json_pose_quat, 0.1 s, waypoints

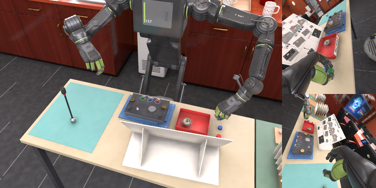R 498 -176 1084, 0 0 -100, 50 87 0, 31, tips 15 24 124, 24 70 125, 6 70 125, -10 40 66, -21 40 59. L 384 436 838, -1 0 -100, -58 82 0, 15, tips 15 -31 124, 24 -61 125, 6 -61 125, -10 -41 58, -21 -41 52. Base. Camera 1280 328 1789, -68 -25 -69, -32 95 -2
{"right": {"position": [0.498, -0.176, 1.084], "rotation": [0.001, -0.259, -0.966, 0.000], "gripper": 0.031, "thumb": [0.015, 0.024, 0.124], "index": [0.024, 0.070, 0.125], "middle": [0.006, 0.070, 0.125], "ring": [-0.010, 0.040, 0.066], "little": [-0.021, 0.040, 0.059]}, "left": {"position": [0.384, 0.436, 0.838], "rotation": [0.003, 0.302, -0.953, 0.000], "gripper": 0.015, "thumb": [0.015, -0.031, 0.124], "index": [0.024, -0.061, 0.125], "middle": [0.006, -0.061, 0.125], "ring": [-0.010, -0.041, 0.058], "little": [-0.021, -0.041, 0.052]}, "base": [0.000, 0.000, 0.000]}

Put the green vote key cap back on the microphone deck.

{"right": {"rotation": [0.001, -0.264, -0.964, 0.000], "thumb": [0.016, 0.024, 0.124], "index": [0.024, 0.069, 0.125], "middle": [0.006, 0.069, 0.125], "little": [-0.022, 0.040, 0.059]}, "left": {"position": [0.383, 0.427, 0.846], "rotation": [0.002, 0.302, -0.953, 0.000], "gripper": 0.001, "thumb": [0.016, -0.040, 0.122], "index": [0.023, -0.057, 0.123], "middle": [0.006, -0.059, 0.124]}}
